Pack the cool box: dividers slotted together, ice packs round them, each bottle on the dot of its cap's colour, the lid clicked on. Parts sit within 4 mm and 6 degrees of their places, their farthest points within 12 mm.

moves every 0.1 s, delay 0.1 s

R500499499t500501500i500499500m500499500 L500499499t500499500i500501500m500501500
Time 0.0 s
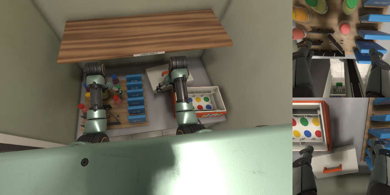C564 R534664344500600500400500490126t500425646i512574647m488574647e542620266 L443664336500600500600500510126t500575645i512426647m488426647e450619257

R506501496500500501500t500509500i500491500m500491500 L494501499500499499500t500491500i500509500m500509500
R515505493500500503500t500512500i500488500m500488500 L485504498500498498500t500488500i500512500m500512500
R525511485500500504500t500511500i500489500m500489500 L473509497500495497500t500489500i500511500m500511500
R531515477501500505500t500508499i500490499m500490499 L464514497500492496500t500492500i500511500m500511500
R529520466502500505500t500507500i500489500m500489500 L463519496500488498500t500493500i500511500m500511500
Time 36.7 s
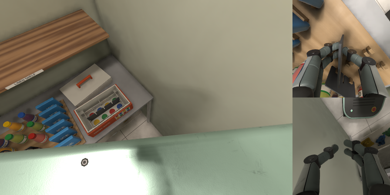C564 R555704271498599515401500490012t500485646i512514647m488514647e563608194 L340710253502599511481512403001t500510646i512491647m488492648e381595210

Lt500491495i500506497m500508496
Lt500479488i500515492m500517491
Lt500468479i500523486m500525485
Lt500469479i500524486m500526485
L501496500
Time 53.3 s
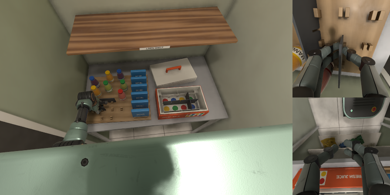C564 R555705271498599515401500490012t500485646i512514647m488514647e562608194 L416710331499599511506511401000t500508645i512492646m488492646e428621252

hold
L500497499t500470480i500525486m500524486
L500491499
L500482499
L501471499500501500500
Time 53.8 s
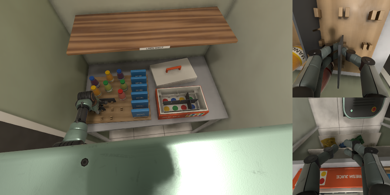C564 R555704271498599515401500490012t500485646i512514647m488514647e563608194 L416707331499599511506511401000t500507644i512493646m488493646e428622250

L502461499500503500500
L503453499499507500500
L504448499498511500500
L505449502498512501500
L505455504498512501500
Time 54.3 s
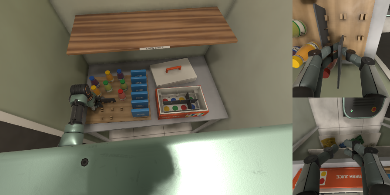C564 R555705271498599515401500490012t500485646i512514647m488514647e563608194 L417686331500600510495510401000t500507644i512493646m488493646e427622247

L504463506498510500500
L503474506499507500500
L501487503500504500500
hold
L500499499
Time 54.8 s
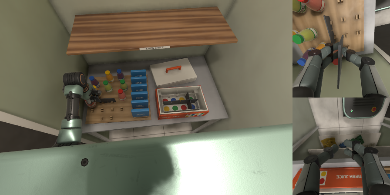C564 R555705271498599515401500490012t500485646i512514647m488514647e562608194 L419672333501600508482508402000t500507644i512493646m488493646e426622249

hold
B500500499
B499500494
B499499485
B498499475
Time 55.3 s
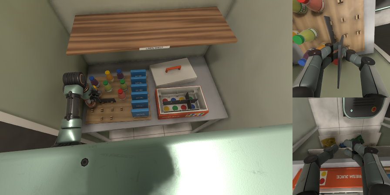C564 R555704271498599515401500490012t500485646i512514647m488514647e563608193 L419672333501600508482508402000t500507644i512493646m488493646e427622250

B497499465
B495498456
B495498448
B494498440
B493498433
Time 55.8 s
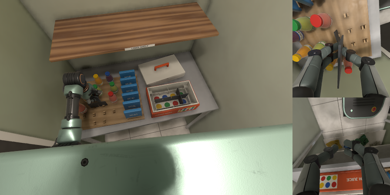C564 R555704271498599515401500490012t500485646i512514647m488514647e562608192 L419672333501600508482508402000t500507644i512493646m488493646e427622251

B492497427
B493497423
B492497418
B492497416
B491497415
